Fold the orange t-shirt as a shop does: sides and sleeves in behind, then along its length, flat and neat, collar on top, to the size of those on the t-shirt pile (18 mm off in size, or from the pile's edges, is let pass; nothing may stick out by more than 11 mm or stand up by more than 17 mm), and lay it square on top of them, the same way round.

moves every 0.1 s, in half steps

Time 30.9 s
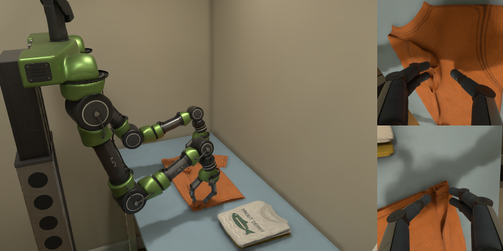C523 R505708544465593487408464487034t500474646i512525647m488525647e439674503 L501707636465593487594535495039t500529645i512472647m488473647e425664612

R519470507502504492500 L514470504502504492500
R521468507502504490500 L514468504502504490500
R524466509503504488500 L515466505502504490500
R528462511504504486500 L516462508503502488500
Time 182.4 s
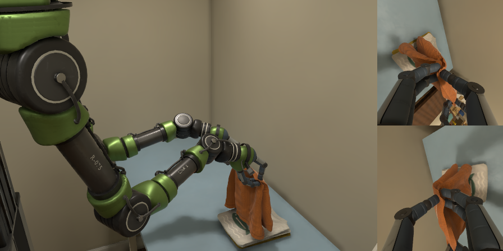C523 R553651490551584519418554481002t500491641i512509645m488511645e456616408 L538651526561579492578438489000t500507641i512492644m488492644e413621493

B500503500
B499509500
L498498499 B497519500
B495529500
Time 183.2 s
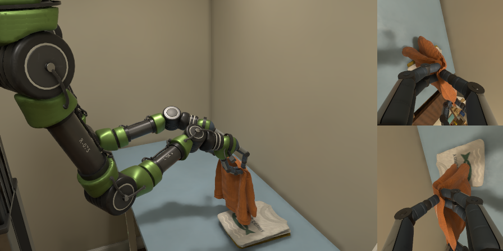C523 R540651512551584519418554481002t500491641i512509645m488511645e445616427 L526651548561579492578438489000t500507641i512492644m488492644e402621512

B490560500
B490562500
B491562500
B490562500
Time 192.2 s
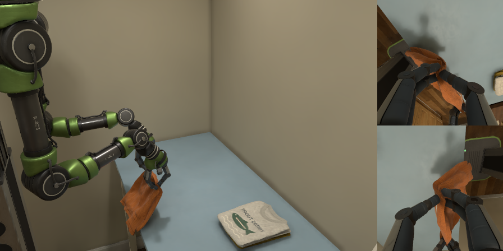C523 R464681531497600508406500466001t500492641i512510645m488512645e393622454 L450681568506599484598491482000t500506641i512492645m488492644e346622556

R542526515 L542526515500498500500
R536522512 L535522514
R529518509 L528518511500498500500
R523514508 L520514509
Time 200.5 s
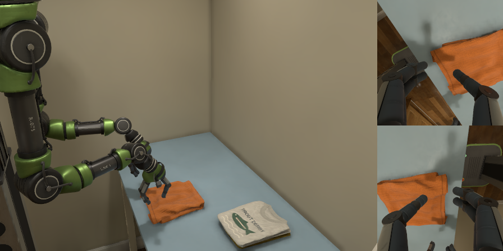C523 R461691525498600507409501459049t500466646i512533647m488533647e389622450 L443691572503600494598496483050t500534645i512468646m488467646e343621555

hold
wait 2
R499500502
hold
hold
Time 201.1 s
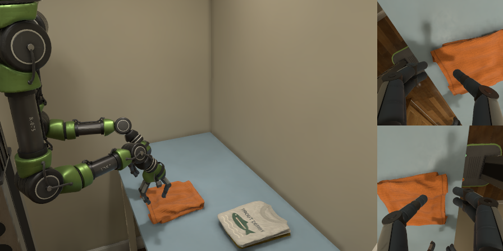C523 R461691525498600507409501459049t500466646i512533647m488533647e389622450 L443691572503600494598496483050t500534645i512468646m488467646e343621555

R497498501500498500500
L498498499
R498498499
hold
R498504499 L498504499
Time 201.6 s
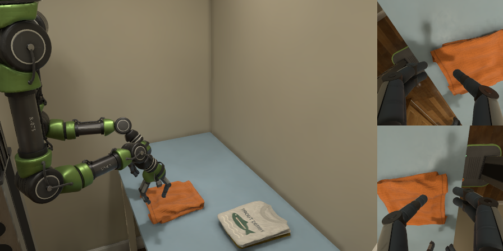C523 R461691525497600507409500458049t500466646i512533647m488533647e389622450 L443691572503600494598496483050t500534645i512468646m488467646e343621555

R498516499e500516500 L498516499e500516500
R498534499e500534500 L498534499e500534500
R498552499e500550500 L498552499e500550500
R498564499e502554501 L498562499e502554501
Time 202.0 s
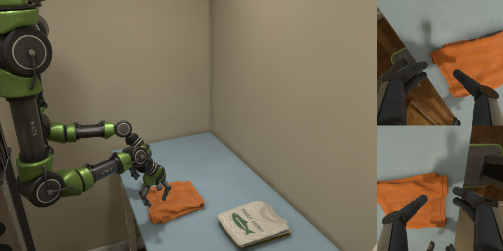C523 R461696525497600507409500459049t500466646i512533647m488533647e390626450 L443696572503600494598496483050t500534645i512468646m488467646e343626555

R498562499e502554501 L498560499e502554501
R498556499e500552500 L498556499e500554500
R498550499e500554500 L498550499e500554500
R498542499e498554499 L498542499e498554499
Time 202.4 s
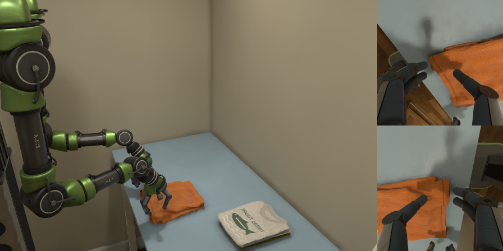C523 R461706525497600507409500459049t500466646i512533647m488533647e390636451 L443707572503600494598496483050t500534645i512468646m488467646e343635555

R498526499e498542499 L498526499e498542499
hold
hold
hold
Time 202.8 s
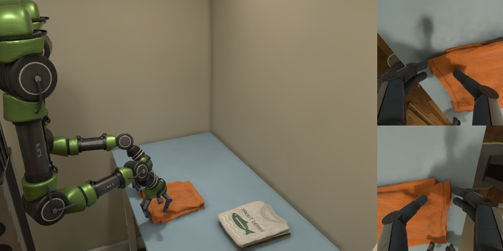C523 R461710525498600507409500459049t500466646i512533647m488533647e389641450 L443710572503600494598496483050t500534645i512468646m488467646e343640555

R495502497500502496500 L496502498501498498500t500499500m500501500
R491504496502502492500 L494506499502496496500t500497500i500502500m500503500
R485510493502504486500t500505499i500496499m500496499 L490510498503494493500t500495500i500504500
R481512493503504479500t500503500i500497500m500497500 L486514498504492491500t500497500i500503500m500503500
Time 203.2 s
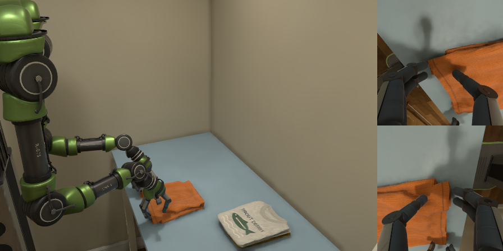C523 R460710525501600507409504460048t500467645i512532646m488532646e388641449 L443711572504600495599495484046t500532645i512469646m488469646e341640555

R479516493502506477500t500505499i500496499m500496499 L486514498504490491500t500495499i500504499m500504499
R481516493501506478500t500511498i500491499m500491499 L486516498504490491500t500491498i500507499m500508499
R484518492502504481500t500502500i500499500m500499500 L489516499504492491500t500498500i500501500m500501500
R488516497502502486500t500506499i500495500m500495500 L491518500503494493500t500502501
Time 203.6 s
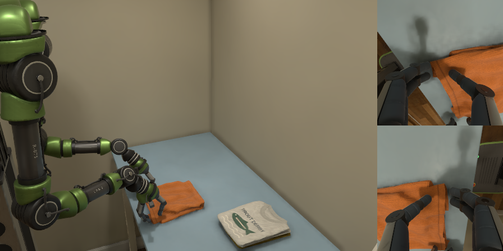C523 R457713524514599508409516463033t500476644i512525646m488525646e386640444 L441713572510599497599490490033t500525644i512474646m488474646e337639554

R491514496501502489500t500495501i500503501m500503501 L494514499
R495508497t500496501 L496510500
R496504498 L498504499501498498500
hold
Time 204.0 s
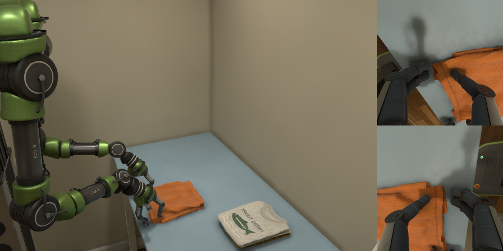C523 R456715524519598508409520463039t500471645i512528647m488528647e386640442 L440716572512599498599488491040t500529645i512472646m488472646e336639554

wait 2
Lt500501500
R500500500 L500500500
R500502500 L500502500
hold
R500504500
hold
Rt500502500i500498500m500497500 Lt500498500i500502500m500503500
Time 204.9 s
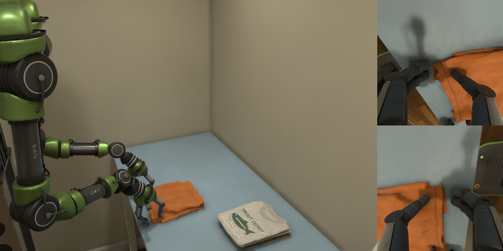C523 R456715524519598508409520463040t500471645i512528646m488528646e386640443 L440716572512599499599488492040t500529645i512472646m488472646e336639554

R502502501501500498500t500505499i500497500 L501500498t500495499i500503500
R504500502t500511497i500492498m500492498 L504500500t500488496i500509498m500509498
R505500503502500496500t500519493i500485496m500486496 L507500499501500498500t500480493i500515496m500515496
R505500503t500520493i500484495m500484495 L507500499t500479492i500517495m500516495
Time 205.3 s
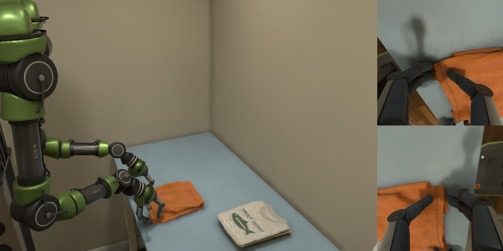C523 R456715524519598508409521463028t500478644i512523645m488523645e386640443 L440716572512599498599488492027t500522643i512477645m488477645e336639554

R504498500502500496500t500518492i500484495m500484495 L505500498t500479491i500518494m500518494
R504498500502500496500t500492506i500504504m500504504 L505498498499500497500t500485494i500514496m500514496
R504498500502500496500t500490506i500507504m500507504 L505498498t500493498i500509498m500509498
R505500503t500497504i500502502m500502502 L505500498499500497500t500496500i500506499m500506499
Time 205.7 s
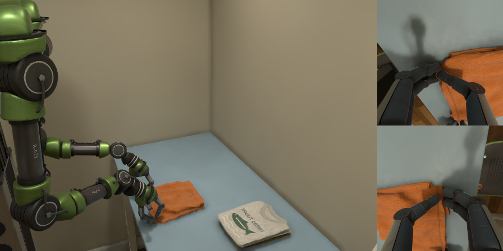C523 R458715524521597509410523464011t500487643i512515645m488515645e386640443 L442716572514599498599486492000t500504637i512492642m488492642e337639554

R507500503502500496500t500498502i500500501m500500501 L506500501t500496500i500506499m500505499
R507502503t500507498i500493498m500493498 L506500501502500496500t500493499i500508498m500507498
R505502503502500496500t500514493i500487495m500487495 L507500499t500493498i500509497m500508497
R505502503t500522488i500481492m500481492 L505500498t500490495i500512495m500511495
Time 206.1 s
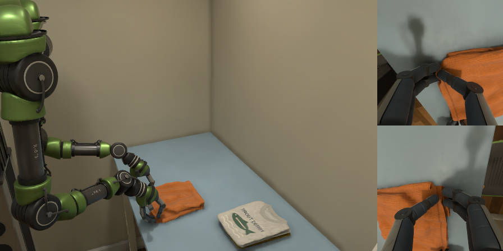C523 R459716525523597509410525464005t500489643i512512645m488512645e387640444 L443716572515599499599485492000t500503639i512492644m488492643e337639554

R504502502502500496500 L503500497499500497500t500488494i500514494m500513495
R504502502t500513493i500489496m500487495 L503498499t500487494
Rm500487495 L503500499499500497500t500486493i500515493m500514494
R502502501501500498500i500490496
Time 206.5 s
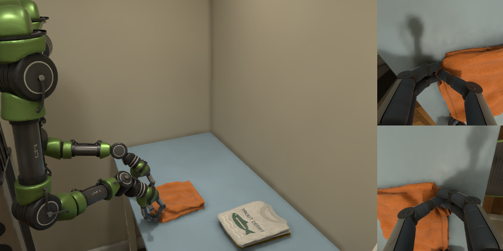C523 R460716525524596510410526464000t500498639i512503642m488506643e387640444 L444716572516599498598484492000t500503640i512492644m488493644e337639554

Rt500513493i500490495m500486494 Lt500485492i500516493m500515493
R500500500501500498500t500514493i500489495
L498502499
R498500499t500515492m500486493 Li500517492
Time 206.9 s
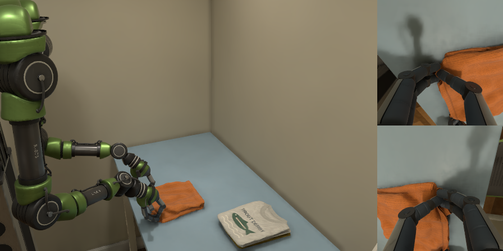C523 R460716525525596510411527464000t500498640i512502642m488505644e387640444 L444716572517599498598483492000t500503640i512492644m488494644e337639554

R498502499m500485493
Ri500488494 Lt500484491
hold
Rt500515491 Lm500515492
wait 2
R502496501 L502496501
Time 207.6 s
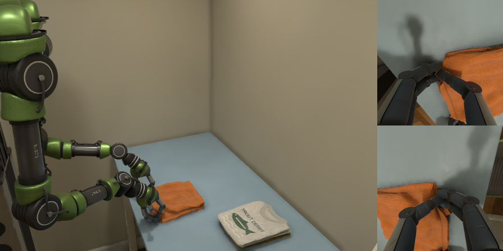C523 R460716525525596510411527464000t500498640i512502643m488505644e387640444 L444716572517599498598483492000t500502640i512492645m488494644e337639554

R504490502499500502500 L504490502
R510478502498500504500 L507478503
R514468504498500504500 L512466503
R515460507497500505500 L514458504
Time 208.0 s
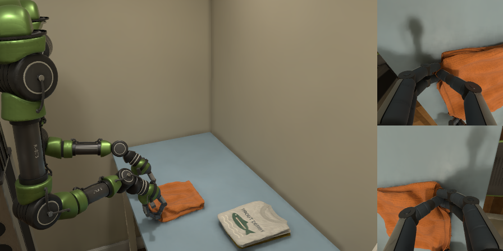C523 R462713526523597510410525464000t500498640i512502643m488505644e387640445 L446713572517599498598483492000t500502640i512492645m488494644e338639554

R515456507496500505500 L514456504
R516454508496500505500 L514456504
R515458507496500505500m500485493 L514458504499500502500
R512466503i500488494 L511466505
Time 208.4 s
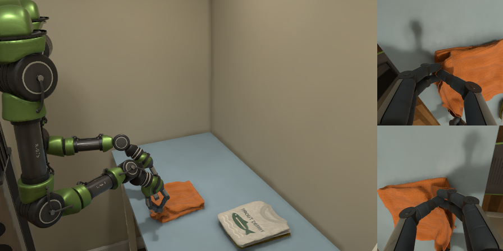C523 R464706527521598507410522463000t500499640i512502643m488504644e388640447 L448705573516599498598484492000t500502640i512492645m488494644e339639555

R508476502498500504500 L507476503
R504486500t500515491m500485492 L502486501
hold
hold
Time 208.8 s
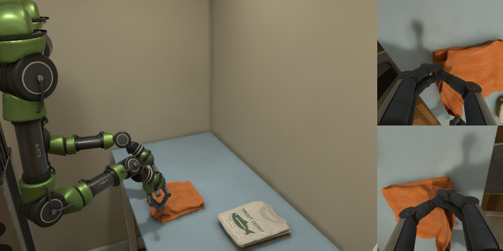C523 R465703527519598507409520463000t500499640i512502643m488504644e388641448 L449703574516599498598484492000t500502640i512492645m488494644e340640555

Ri500487493
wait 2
R502490501501500498500 L502492501501500498500
R507480503 L508482502502500496500
R515466507502502496500 L515466505503498493500
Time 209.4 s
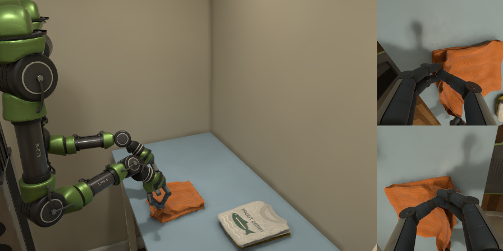C523 R466702528520598507409521463000t500499640i512502643m488504644e388641448 L450701574517599498598483492000t500502640i512492645m488494644e340640555

R523454508 L523454508504498491500
R526446510502504496500 L526448510505498489500
R526444510503504497500 L526446510505500489500
R523452508503504497500 L523454508504500491500
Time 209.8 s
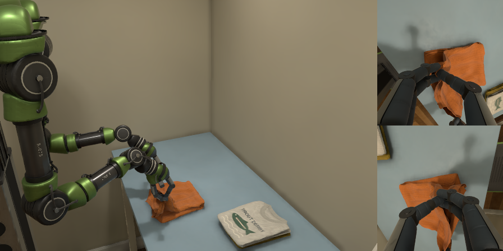C523 R471693529522597508409523466000t500499640i512502643m488504644e390641450 L454693576523597501597477492000t500502640i512492645m488494644e341640555

R516464508502502496500 L517464506503500493500
R507480503
R502490501
L498496499
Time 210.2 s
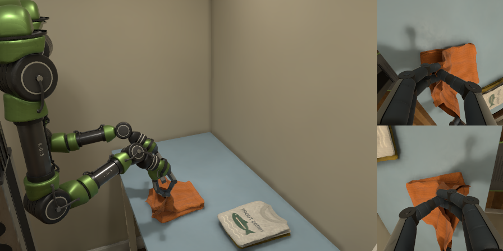C523 R473690530523597508409524466000t500499640i512502643m488504644e391641451 L456690576525597502597475492000t500502640i512492645m488494644e341640555

hold
L498498499
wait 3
B505500500
B514500500
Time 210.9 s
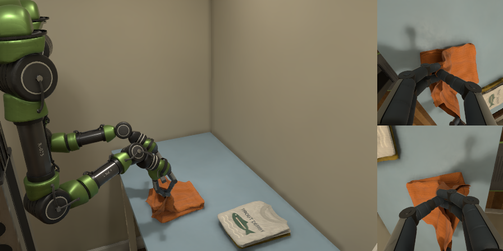C523 R473689530523597508409525466000t500499640i512502643m488504644e391641452 L457689576525597502596475492000t500502640i512492645m488494644e342640556

B526500500
B536500500
B546500501
B553500501
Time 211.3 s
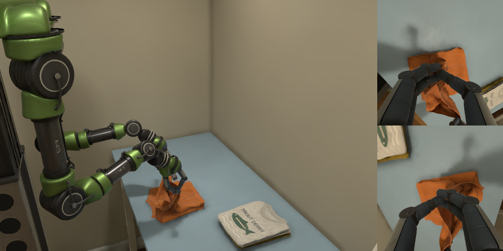C523 R486689535523597508409525466000t500499640i512502643m488504644e405641457 L469689581525597502596475492000t500502640i512492645m488494644e355640560

B557500501
B557500500
B556500500
B553500500
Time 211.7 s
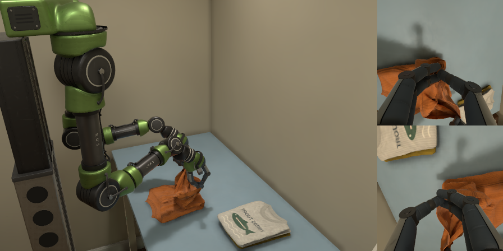C523 R509690544523597508409524466000t500499640i512502643m488504644e427641465 L493690590525597502597475492000t500502640i512492645m488494644e378640569

B547500501
B538500501
B528500500
B517500500
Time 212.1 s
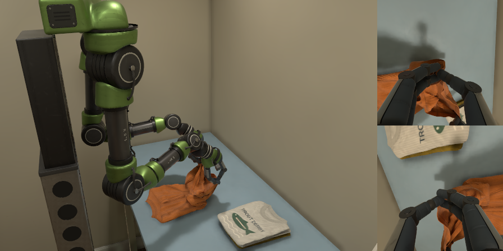C523 R526690550523597508409524466000t500499640i512502643m488504644e443641471 L509690596525597502597475492000t500502640i512492645m488494644e393640575

hold
hold
hold
hold
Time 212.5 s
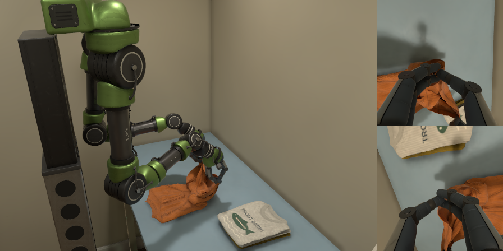C523 R526689550523597508409525466000t500499640i512502643m488504644e445641471 L509689596525597502596475492000t500502640i512492645m488494644e394640575

hold
hold
hold
hold
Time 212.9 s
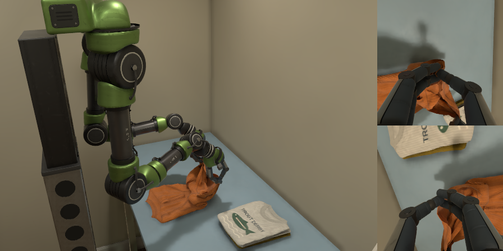C523 R527690551523597508409524466000t500499640i512502643m488504644e445641471 L510690597525597502597475492000t500502640i512492645m488494644e395640575

hold
hold
hold
hold
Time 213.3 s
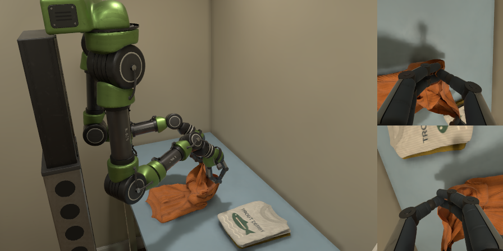C523 R526689550523597508409525466000t500499640i512502643m488504644e445641471 L510690596525597502597475492000t500502640i512492645m488494644e395640575

hold
hold
R502500501 L502500501
R508500502 L508500502
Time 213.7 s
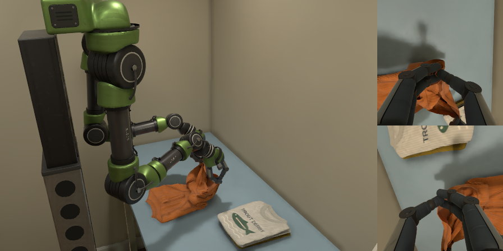C523 R526690551523597508409524466000t500499640i512502643m488504644e445641471 L510690597525597502597475492000t500502640i512492645m488494644e395640575

R519502507 L519502507
R531506510499500502500 L529504509499500502500
R543510516 L542510515499498502500
R553514518499502502500 L553514518501498503500
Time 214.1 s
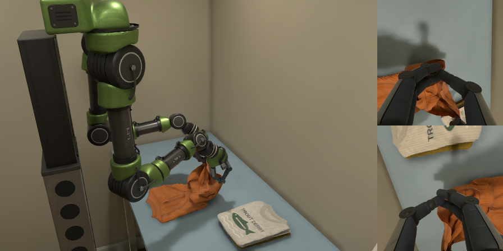C523 R531691552522597508409524466000t500499640i512502643m488504644e448641475 L514691598524597502597476493000t500502640i512492645m488494644e400641576

R562518522499502502500 L562518522501498503500
R569522523500502504500 L566522524500498504500
R569526523 L568526525498496504500
R569530523498500504500 L568528525
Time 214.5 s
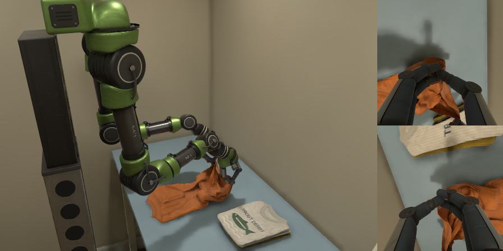C523 R543694556520598507408521467000t500499640i512502643m488504644e455640483 L526695602522598502597478494000t500502640i512492645m488494644e413641580

R566532524 L566530524499496502500
R566534524499500502500 L564534523501496503500
R562540524501500503500 L562540524501496503500
R560544523501500503500 L560544523501496503500
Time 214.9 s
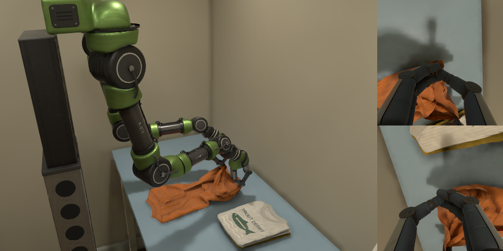C523 R554701560518598507408520466000t500499640i512502643m488504644e465638492 L537701606520598502598480496000t500502640i512492645m488494644e425640583

R556544522499500502500 L556544522498496504500
R551542519499500502500 L551542519499496502500i500517492
R542538515 L542538515499496502500
R532532512 L533532511
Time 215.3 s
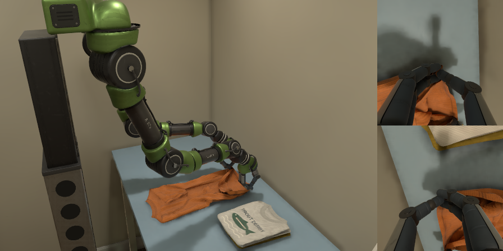C523 R563709564517598506408518466000t500499640i512502643m488504644e475634499 L546709610518598502598482499000t500502640i512493645m488494644e437637586

R523524508500500500500 L523522506502498501500
R514514504 L514514504502498501500
R506506501
L502502501
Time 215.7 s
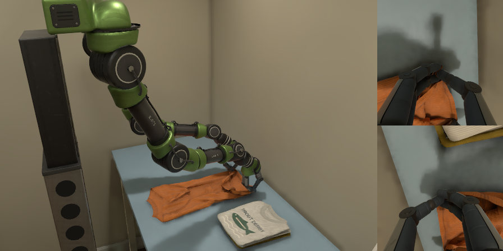C523 R567712565516598506408518466000t500499640i512502643m488504644e479632502 L550712611517598503598483500000t500502640i512493645m488494644e442635588

hold
hold
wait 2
R498500499 L498500499t500486493i500515493m500514494
R501502498t500515492i500488494 L498502499t500489494i500513494m500511495
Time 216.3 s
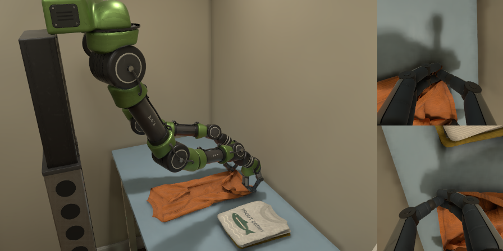C523 R567712565517598506408518466000t500499640i512502643m488504644e479632502 L550712611517598503598483500000t500502641i512493645m488494644e443635588

R501506498501500498500t500510496i500492497m500490495 L501504498499500497500t500494497i500509496m500508497
R503508499t500498502i500501501m500499500 L503506499500500496500t500503502i500501500m500501500
R504510502502500496500t500490505i500507503m500506502 L504508500501500494500t500510505i500496502m500495502
R505508503503500495500t500487504i500509502m500509502 L504508502503500495500t500513505i500493502m500492502
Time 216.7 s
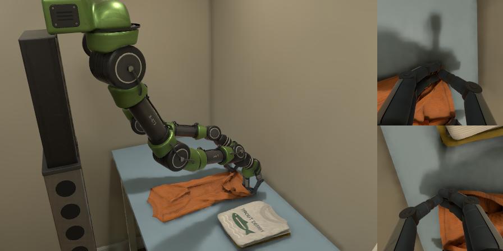C523 R567714565518598507408519466000t500494643i512506645m488506645e480631503 L551714611520598503598480500000t500508644i512491646m488492646e443634588

R506504501i500508502 L504504500t500513504i500493501m500492501
R506500501502500496500i500506501m500506501 L506500501502500496500t500507501
R506498501502500496500t500495501i500505501m500505501 L507500499502500496500t500504500i500497500m500495500
R506498501502500496500t500495500i500505500m500505500 L507498499502498496500t500503500i500496500m500495501
